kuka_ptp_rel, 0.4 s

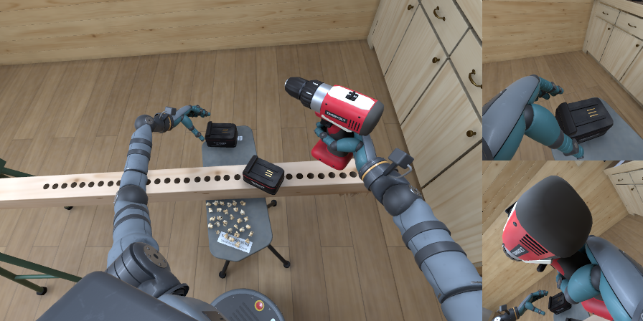R joints 110 12 -126 73 -117 -24 -45, 536 165 1199, -28 94 -18, 96 29 0, 0, tips 14 41 119, 17 55 122, 5 46 121, -11 51 120, -27 64 109. L joints 12 54 25 48 83 -58 -5, 451 568 931, 42 -50 -76, -76 -65 0, 96, tips 15 11 123, 21 -99 126, 4 -104 125, -12 -105 122, -28 -103 103. Torso joints 789. Camera 198 -4 1706, 27 41 -87, 72 -69 -10

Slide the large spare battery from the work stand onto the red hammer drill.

R: PTP_REL {A1 0.02, A2 0.02, A3 0.05, A4 0.09, A5 0.04, A6 0.07, A7 -0.08}
L: PTP_REL {A1 3.78, A2 -3.41, A3 -2.33, A4 -5.06, A5 -0.62, A6 2.91, A7 -4.81}
L: SET_thumb({thumb_x -0.1, thumb_y -1.6, thumb_z 0.3})
L: SET_index({index_x -0.2, index_y 1.3, index_z 0.7})
L: SET_ring({ring_x 0.0, ring_y 1.0, ring_z 0.0})
L: SET_little({little_x 0.1, little_y 1.0, little_z 1.0})
